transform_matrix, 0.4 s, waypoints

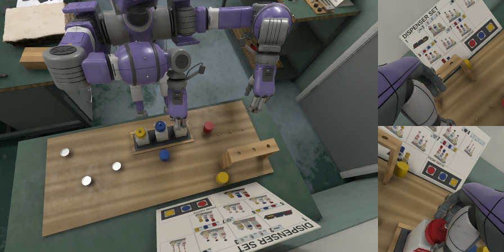R 467 79 156, 0 1 -100, 97 -24 0, 40, tips 10 18 124, 26 72 125, 6 75 126, -10 42 57. L 492 322 240, 0 0 -100, -98 19 0, 50, tips 15 -14 124, 24 -79 125, 6 -79 125, -10 -40 66. Base. Camera 767 -14 766, -39 17 -90, 26 96 7
right matrix: 0.240 0.971 -0.004 0.467 0.971 -0.240 0.005 0.079 0.004 -0.005 -1.000 0.156; gripper: 0.040; thumb: 0.010 0.018 0.124; index: 0.026 0.072 0.125; middle: 0.006 0.075 0.126; ring: -0.010 0.042 0.057
left matrix: -0.189 -0.982 0.003 0.492 -0.982 0.189 -0.005 0.322 0.004 -0.004 -1.000 0.240; gripper: 0.050; thumb: 0.015 -0.014 0.124; index: 0.024 -0.079 0.125; middle: 0.006 -0.079 0.125; ring: -0.010 -0.040 0.066
base: 0.000 0.000 0.000

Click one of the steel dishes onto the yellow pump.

right matrix: 0.241 0.971 -0.004 0.468 0.971 -0.241 0.005 0.075 0.004 -0.005 -1.000 0.180; gripper: 0.057; thumb: 0.014 0.011 0.124; index: 0.025 0.083 0.125; middle: 0.007 0.083 0.126; ring: -0.010 0.041 0.065
left thumb: 0.016 -0.014 0.124
